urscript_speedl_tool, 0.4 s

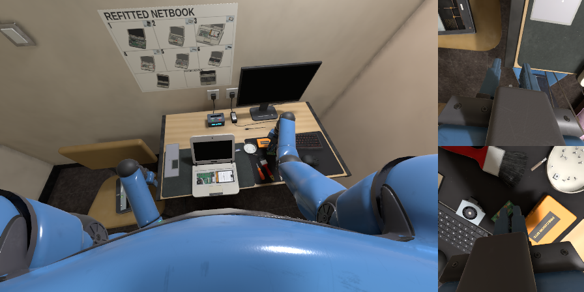R 322 818 449, -16 95 -28, -78 5 63, 9. L -348 758 206, -1 100 0, 100 1 7, 34. Base. Head -5 60. Camera 1614, 0 87 50, 100 0 0

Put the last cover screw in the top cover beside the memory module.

speedl(in_tool([-0.012, 0.000, 0.032, 0.00, 0.00, 0.00]), a=5) # right
rq_move(230) # right
speedl(in_tool([0.000, 0.000, 0.000, 0.00, 0.00, 0.00]), a=5) # left
rq_move(162) # left
set_base([0.000, 0.000, 0.000])
set_head([0.00, 0.00])
